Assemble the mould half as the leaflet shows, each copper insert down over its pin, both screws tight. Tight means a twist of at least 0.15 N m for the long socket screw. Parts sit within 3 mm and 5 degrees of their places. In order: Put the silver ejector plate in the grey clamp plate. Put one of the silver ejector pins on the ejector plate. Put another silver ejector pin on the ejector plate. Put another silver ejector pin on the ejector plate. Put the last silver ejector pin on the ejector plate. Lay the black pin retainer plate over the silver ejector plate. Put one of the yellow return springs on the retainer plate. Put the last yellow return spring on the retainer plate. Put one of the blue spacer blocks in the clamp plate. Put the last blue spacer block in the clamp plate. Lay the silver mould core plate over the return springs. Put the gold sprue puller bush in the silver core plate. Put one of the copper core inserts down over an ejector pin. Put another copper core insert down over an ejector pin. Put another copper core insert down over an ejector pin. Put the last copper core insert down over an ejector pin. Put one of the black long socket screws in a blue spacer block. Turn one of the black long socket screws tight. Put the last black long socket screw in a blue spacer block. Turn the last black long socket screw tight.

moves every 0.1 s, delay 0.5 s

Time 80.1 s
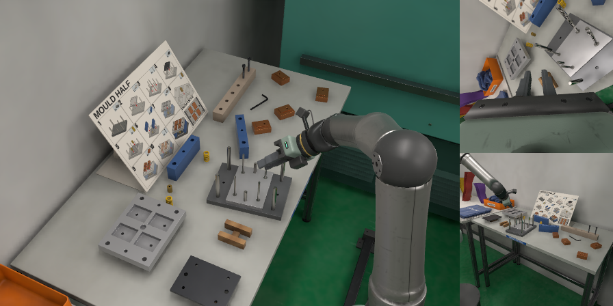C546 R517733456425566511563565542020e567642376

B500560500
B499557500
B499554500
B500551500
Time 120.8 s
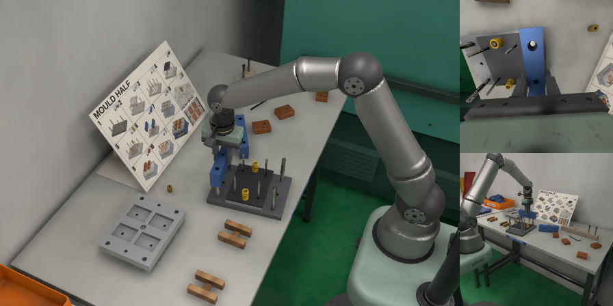C546 R493758485500600500405500530030e566656455

hold
hold
R500501500500500500510
hold
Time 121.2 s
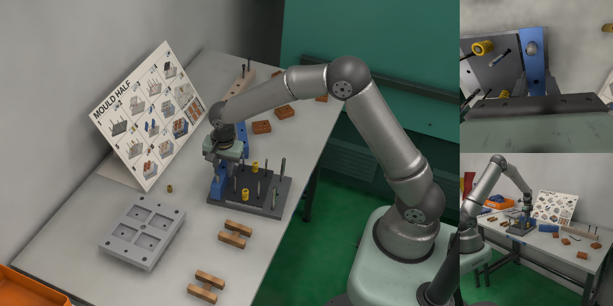C546 R493770485500600500405500530030e563659457

hold
hold
R501499500
R501491500
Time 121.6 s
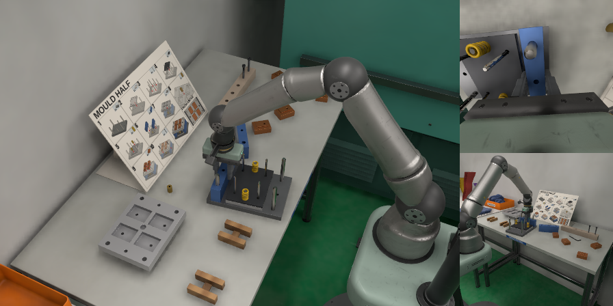C546 R493772485500600500405500530033e561660458

R500481500e506493494
R501471503500499500500e510491493
R503468509500498500503e512491497
R509478528500494500500
R514491545500490500500
R516499554499489499500
